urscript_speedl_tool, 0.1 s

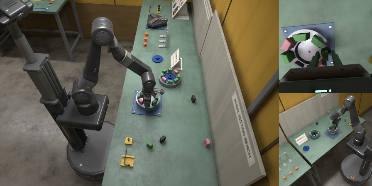R 51 1014 742, 0 100 0, -11 0 -99, 40. Base. Camera 1949, 0 77 64, 100 0 0

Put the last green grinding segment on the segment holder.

speedl(in_tool([0.005, 0.037, -0.098, 0.00, -0.01, 0.09]), a=5)
rq_move(162)
set_base([0.000, 0.000, 0.00])
